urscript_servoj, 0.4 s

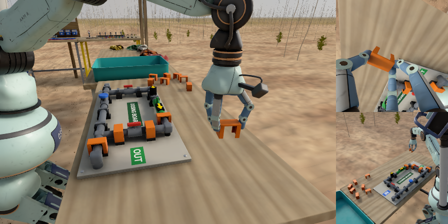R joints 42 48 53 6 72 156, 476 -433 958, -1 0 -100, -94 34 1, 29, tips 0 -56 146, 5 4 147, -4 4 147. Torso joints 251. Base. Camera 202 -777 1197, 34 83 -43, 93 -38 -1
servoj([0.7274, 0.8355, 0.9310, 0.1046, 1.2629, 2.7301])
rq_move(202)
set_thumb([0.000, -0.056, 0.146])
set_index([0.005, 0.004, 0.147])
set_middle([-0.004, 0.004, 0.147])
set_torso([0.251])
set_base([0.000, 0.000, 0.0000])

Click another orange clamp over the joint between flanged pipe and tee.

servoj([0.7264, 0.8339, 0.9326, 0.1037, 1.2625, 2.7314])
rq_move(169)
set_thumb([0.000, -0.010, 0.133])
set_index([-0.037, -0.021, 0.097])
set_middle([0.037, -0.021, 0.097])
set_base([-0.004, 0.070, -0.0413])
